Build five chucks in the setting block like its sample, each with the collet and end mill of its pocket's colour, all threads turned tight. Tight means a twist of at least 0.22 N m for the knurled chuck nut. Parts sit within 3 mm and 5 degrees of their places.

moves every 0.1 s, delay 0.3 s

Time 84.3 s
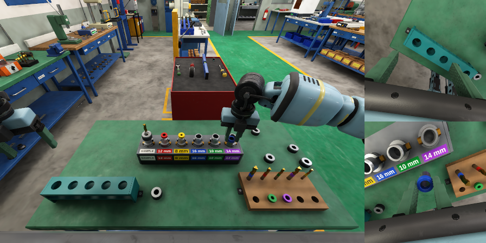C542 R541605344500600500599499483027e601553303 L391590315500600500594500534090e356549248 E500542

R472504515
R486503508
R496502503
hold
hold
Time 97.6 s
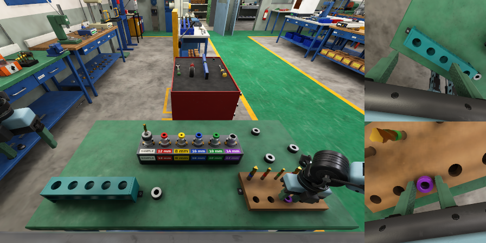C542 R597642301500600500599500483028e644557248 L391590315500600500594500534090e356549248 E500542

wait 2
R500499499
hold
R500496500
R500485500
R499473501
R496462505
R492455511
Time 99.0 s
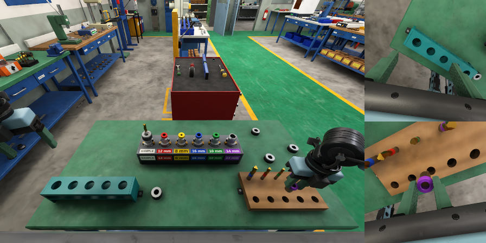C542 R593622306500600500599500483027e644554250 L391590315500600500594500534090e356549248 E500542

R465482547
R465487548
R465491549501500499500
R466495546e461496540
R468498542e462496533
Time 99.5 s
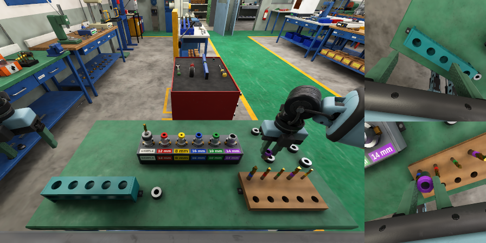C542 R575608330500600499599500483027e631553277 L391590315500600500594500534090e356549248 E500542

R477503532
R485504522
R494505510
R499502503
hold
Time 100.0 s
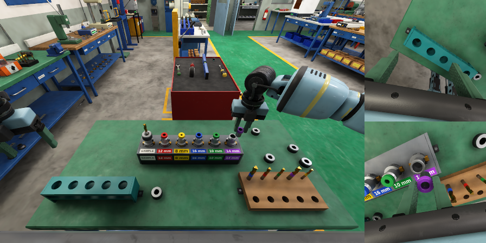C542 R558605353500600499599500483027e611552297 L391590315500600500594500534090e356549248 E500542

hold
hold
hold
R499504500
R499509500
R499511500
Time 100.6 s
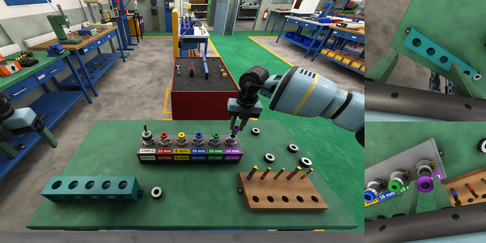C542 R556607356500600500599500483027e608552299 L391590315500600500594500534090e356549248 E500542

R500511500
R500513500
R500517500
R500516500
R500511500501500500490
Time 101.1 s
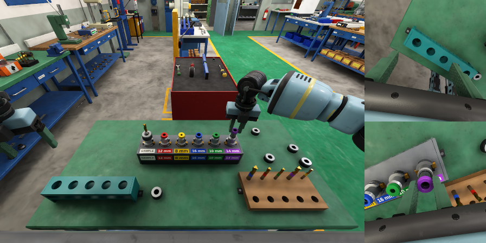C542 R556611356500600500599500483027e608554299 L391590315500600500594500534090e356549248 E500542

R500505500
hold
hold
hold
hold
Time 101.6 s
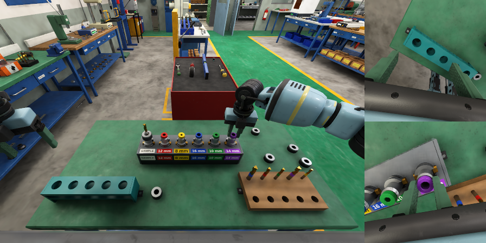C542 R556618356500600501599500483027e607557299 L391590315500600500594500534090e356549248 E500542

hold
R500501499500500500517
hold
R500501500
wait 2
R500498500
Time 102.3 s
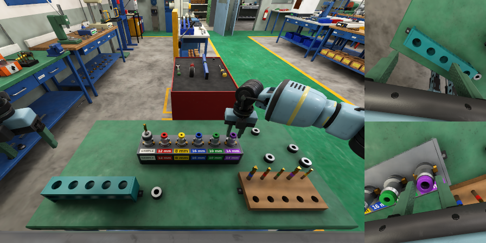C542 R556618356500600501599500483044e608557299 L391590315500600500594500534090e356549248 E500542

R501492499
R502483498
R507480495499500500494
R516484488
R527495479
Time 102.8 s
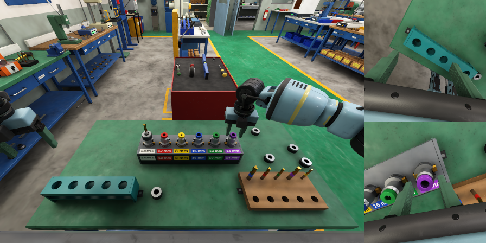C542 R556615356500600501599500483044e608557299 L391590315500600500594500534090e356549248 E500542

R536505471
R540513465
R539518461
R533520459
R526519458
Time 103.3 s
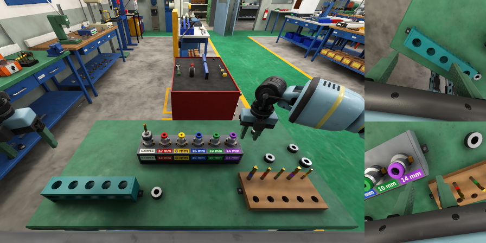C542 R569612345500600500599500483038e619554290 L391590315500600500594500534090e356549248 E500542

R515514463500500501500
R505509471
R500504482
hold
hold
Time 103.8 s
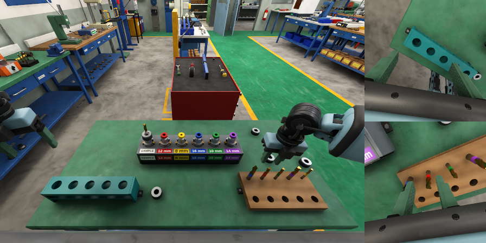C542 R583621323500600501599501483038e636557268 L391590316500600500594500534090e356549248 E500542

R500500500
hold
R500506500
R500516499499500499500e498502503
R500526499e497505505
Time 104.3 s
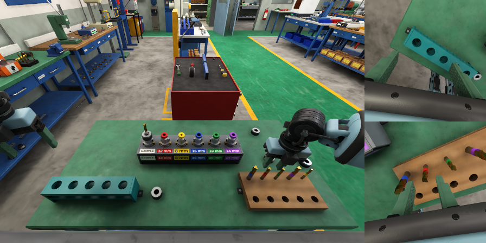C542 R583622321500600501599500483038e637557267 L391590315500600500594500534090e356549248 E500542

R500531500
R500530499
R500521500
R500513500500500500469
hold
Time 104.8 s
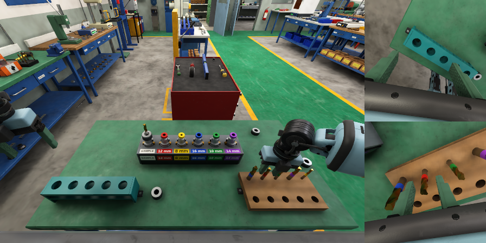C542 R583633321501600499599499483038e636559268 L391590315500600500594500534090e356549248 E500542

hold
hold
hold
hold
hold
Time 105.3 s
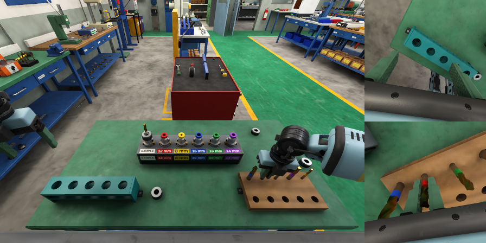C542 R583638321501600499599499483012e635562269 L391590315500600500594500534090e356549248 E500542

R500499500
hold
R500498500
R500491500
R500479500
R497469502
R492462504
R481461509
R468463516
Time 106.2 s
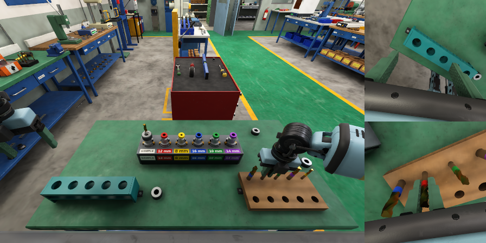C542 R583633321501600500599499483011e636560268 L391590315500600500594500534090e356549248 E500542

R457469521e475490538
R450474523e468490542
R448478524e463493542
R447482524e459494540
R447485523
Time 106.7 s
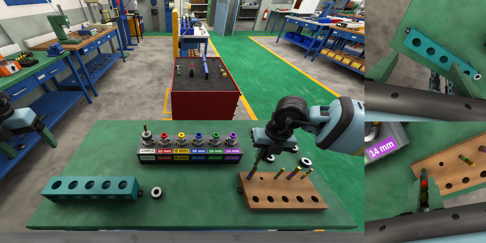C542 R570614327500600499599499483011e629555279 L391590315500600500594500534090e356549248 E500542

R445485523
R444488523
R444489523501501500500
R444491521
R443492520
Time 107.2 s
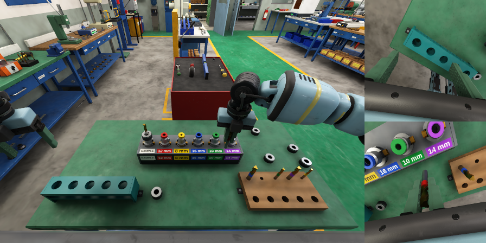C542 R537603341501600499599499483011e600551304 L391590315500600500594500534090e356549248 E500542

R443494519
R443496518
R443498515
R445500510
R454503505
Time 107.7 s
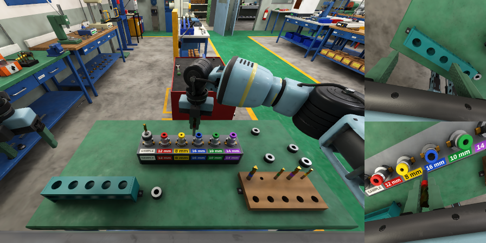C542 R509599351501600499598499482011e574549311 L391590315500600500594500534090e356549248 E500542

R467504502
R482504501
R494502500
hold
hold
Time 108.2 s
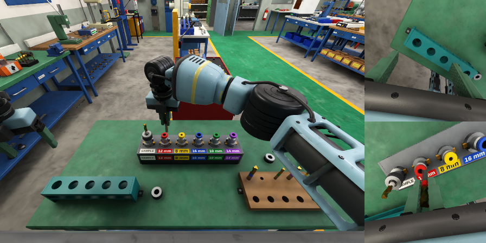C542 R482600355501600499598499482011e543548310 L391590315500600500594500534090e356549248 E500542

hold
R499504499501499500500
R499508498
R500510498501500500500
R501510500
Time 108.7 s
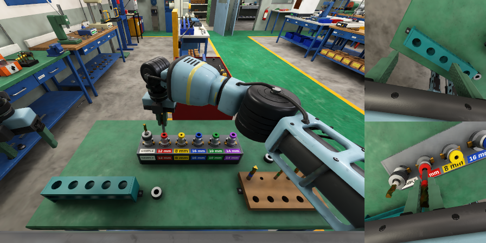C542 R481600355500600499598500482011e542548310 L391590315500600500594500534090e356549248 E500542

R500514500
R500518500
R500519500
R500517500
R500512500
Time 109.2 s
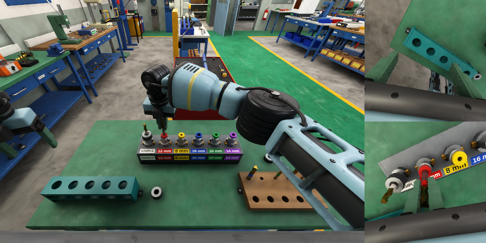C542 R481606355500600501598500483011e543551310 L391590315500600500594500534090e356549248 E500542

R500508500
R500504500
R500502500
hold
hold
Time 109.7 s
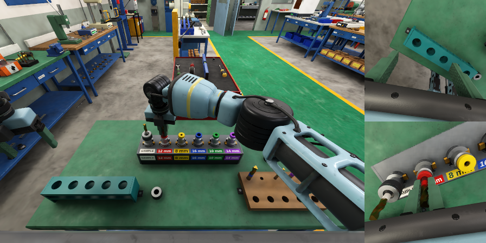C542 R481614355500600501599500483011e543556310 L391590315500600500594500534090e356549248 E500542

R500500500500500500517
hold
hold
hold
hold
R500499500
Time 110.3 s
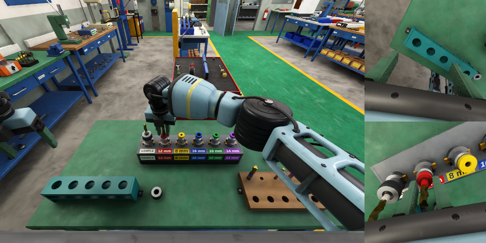C542 R480614355500600501599500483028e543556309 L391590315500600500594500534090e356549248 E500542

R500491500
R500477500
R502465500
R505458499
R514460499
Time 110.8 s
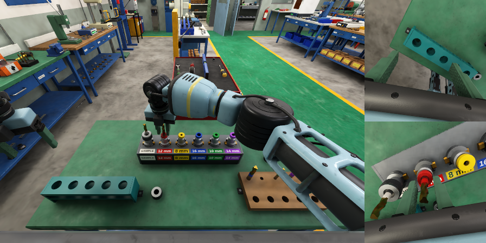C542 R480612355500600501599500483028e543555310 L391590315500600500594500534090e356549248 E500542

R528468499
R543481498499501500506
R556491498
R562498497
R564504496
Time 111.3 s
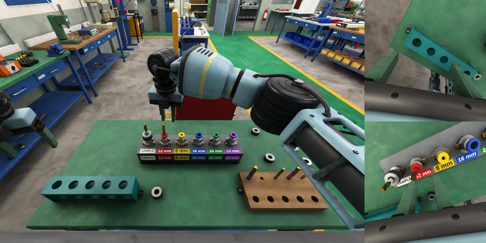C542 R490592354500600501599500483028e551545311 L391590316500600500594500534090e356549248 E500542

R564508495500501500500
R563511495
R563513494
R562515493
R562515493499501500500
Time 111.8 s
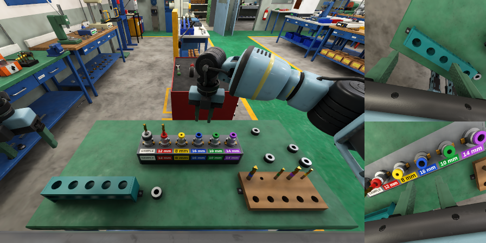C542 R523593353500600501598500481034e584546310 L391590315500600500594500534090e356549248 E500542

R561516493
R561517491
R561518490
R561518489
R560519488500501499500
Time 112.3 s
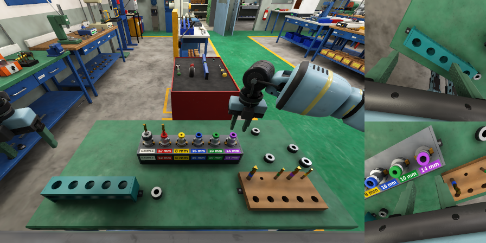C542 R557601349500600501598501480034e611550297 L391590315500600500594500534090e356549248 E500542

R559519486e529501465
R558519484
R558519481
R556520478500501500500
R553519474
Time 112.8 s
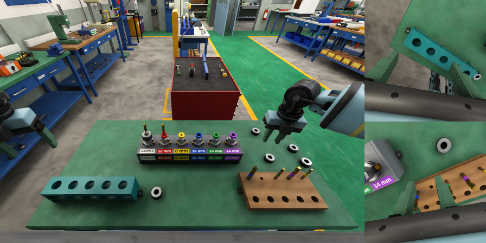C542 R591612342500600501598500480034e630554278 L391590315500600500594500534090e356549248 E500542

R548517469
R537514470
R525510476
R514505486
R505502494
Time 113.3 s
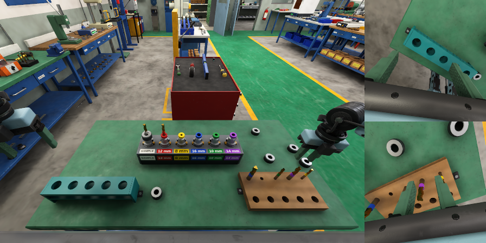C542 R619622328500600501598500479034e641554257 L391590315500600500594500534090e356549248 E500542

hold
hold
hold
R500509497
R499518495499500500500
R499525496
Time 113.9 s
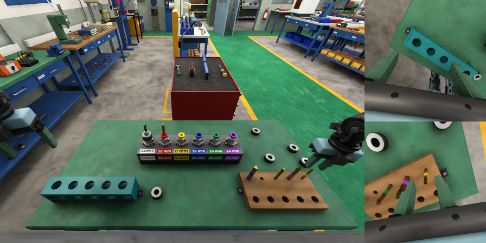C542 R624624322500600501598500479034e644554249 L391590315500600500594500534090e356549248 E500542

R499527499
R500524499
R500516500500500500466
R500507500
R500502500
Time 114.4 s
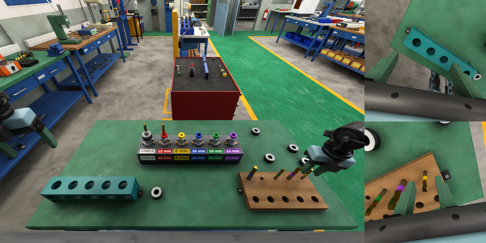C542 R624634321500600500598500479034e644556250 L391590315500600500594500534090e356549248 E500542

hold
hold
hold
hold
hold
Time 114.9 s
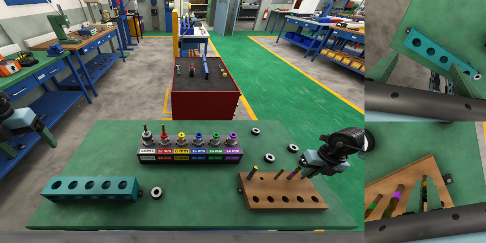C542 R624638321500600500598500479007e643557251 L391590315500600500594500534090e356549248 E500542

R500499500
hold
R500496500
R500485500
R498472501
R493464503
R485461506
R469463512e496493516
R455468518
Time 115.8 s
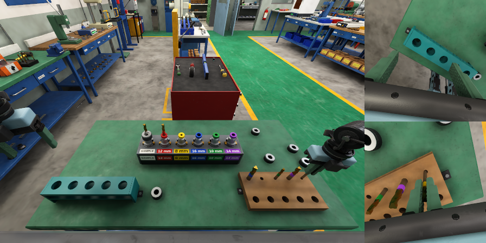C542 R623629321500600500598500479007e644555249 L391590315500600500594500534090e356549248 E500542

R448473521
R444478521
R442482521
R442485521
R441486521e471496544
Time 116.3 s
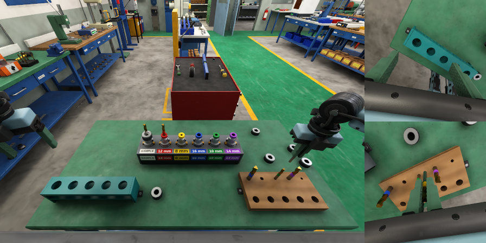C542 R602612329500600500598500479007e641553260 L391590315500600500594500534090e356549248 E500542

R441487521e467494543
R440489521e463495541
R441491520
R441491519
R440492518
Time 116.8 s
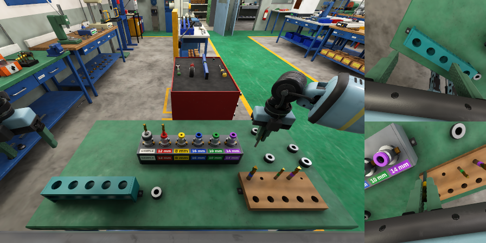C542 R570604341500600500598499479007e626552284 L391590315500600500594500534090e356549248 E500542

R439493518
R438495517
R438497515
R439498513
R441500510
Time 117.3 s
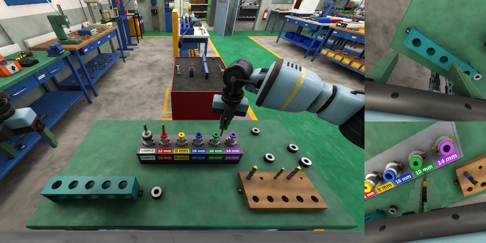C542 R537599351500600499598499479007e601550303 L391590316500600500594500534090e356549248 E500542

R445502506
R457504502
R472503499
R487502499
R497501500
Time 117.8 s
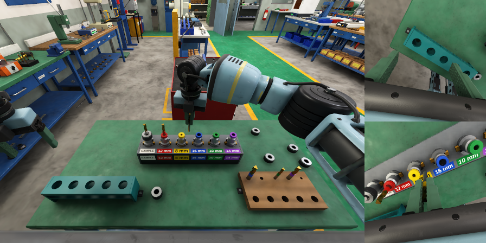C542 R505599356500600499598499479007e570549312 L391590316500600500594500534090e356549248 E500542

hold
R500500500
hold
R499503498501501500500
R499507497
R500509498
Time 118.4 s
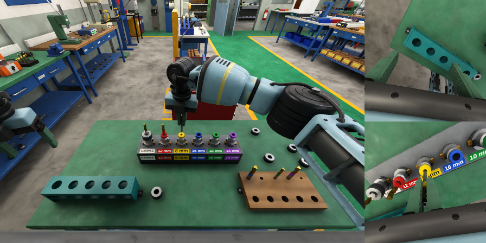C542 R500600356500600499598500479007e563550312 L391590316500600500594500534090e356549248 E500542

R500510499
R500514500
R500518500
R500520500
R500517500
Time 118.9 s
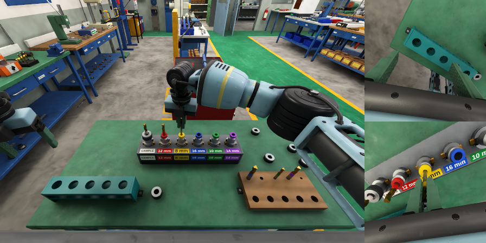C542 R499604355500600500598500478007e563552312 L391590316500600500594500534090e356549248 E500542

R500513500
R500509499
R500505499
hold
hold
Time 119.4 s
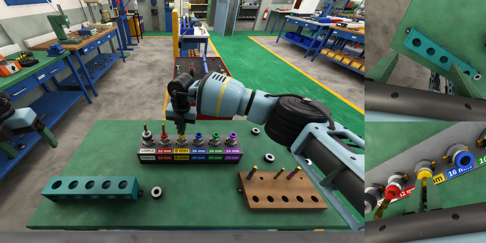C542 R499613355500600500598500478007e563556312 L391590316500600500594500534090e356549248 E500542

R500501500
R500503500
hold
hold
R500503499500499500517
hold
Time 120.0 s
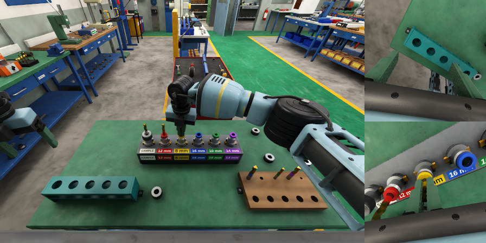C542 R499614356500600501598500478007e563557312 L391590316500600500594500534090e356549248 E500542

R500501500500500500500
hold
hold
R500499500
R500496500
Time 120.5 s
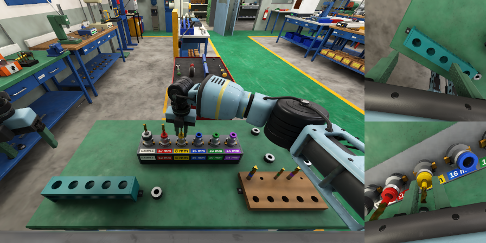C542 R499615355500600500598500478024e563557312 L391590316500600500594500534090e356549248 E500542

R500485500
R501473500
R502466499
R506466497500500500518
R517475491
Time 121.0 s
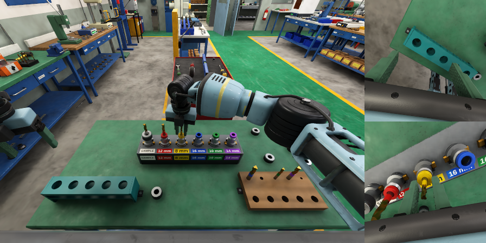C542 R499612355500600500598500478024e563556312 L391590316500600500594500534090e356549248 E500542

R530488485
R543500479499499500500
R551508475
R554515472499499500500
R554519472
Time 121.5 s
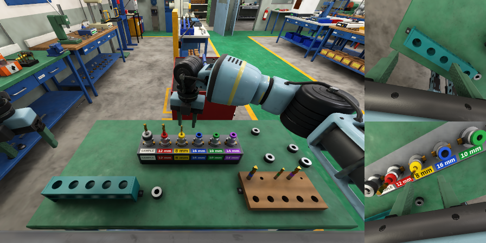C542 R507598351500600501598500478042e573549312 L391590316500600500594500534090e356549248 E500542

R553521473499499500500
R552521473
R552522473499499500500e548506467
R552522473
R549522475500499500500
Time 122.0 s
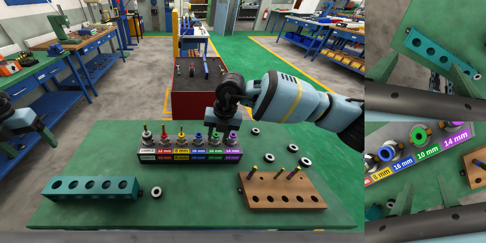C542 R535605337500600501598500480042e604554301 L391590316500600500594500534090e356549248 E500542

R545520477500499500500
R535515482
R523510488
R510505495
R503502499
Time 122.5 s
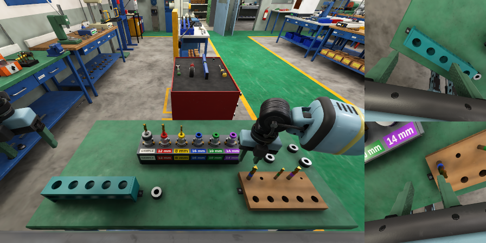C542 R565618322500600501598500482042e630557278 L391590316500600500594500534090e356549248 E500542

hold
R500500500
R500502500
R500512502499499500500
R501523504
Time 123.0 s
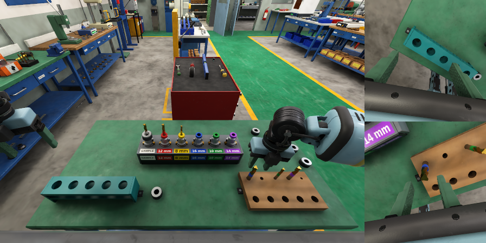C542 R569620320500600501598500482042e632558275 L391590316500600500594500534090e356549248 E500542

R501532503
R500535500
R500529500
R500520500500500500466
R500510500
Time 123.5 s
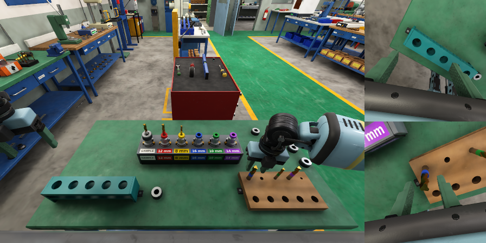C542 R569631321500600499599500483042e630563276 L391590316500600500594500534090e356549248 E500542

hold
R500500500
hold
hold
hold
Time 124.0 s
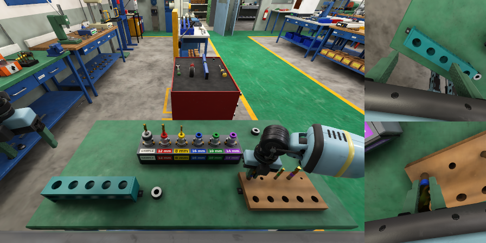C542 R569638321500600499599500483016e629565277 L391590316500600500594500534090e356549248 E500542

R500499500
hold
R500498500
R500495500
R500484500e502490500
R499470501
R494458505
R486453510
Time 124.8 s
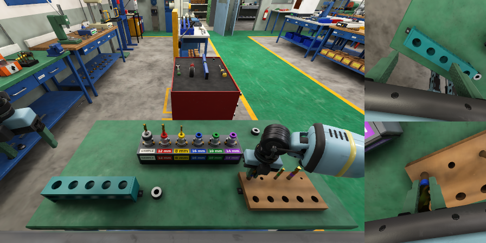C542 R569636321500600499599500483015e630565277 L391590315500600500594500534090e356549248 E500542

R473455518
R461461526
R453469532
R449475535501500500500e454488541
R448480535
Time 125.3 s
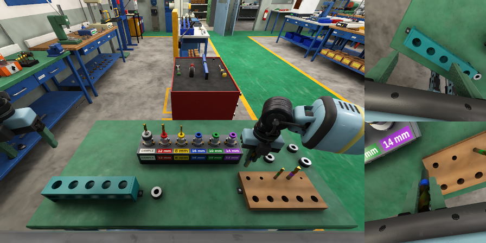C542 R561614327500600499599500483015e626557283 L391590316500600500594500534090e356549248 E500542

R448483535
R449488534
R452491533501500500500
R463494526
R475497517
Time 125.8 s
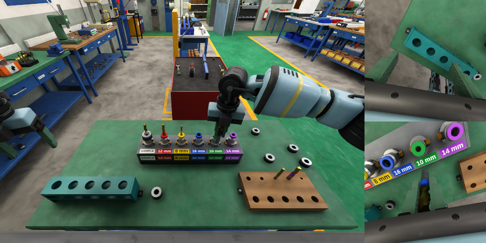C542 R530601347500600499599500483015e595551306 L391590315500600500594500534090e356549248 E500542

R488499509
hold
hold
hold
hold
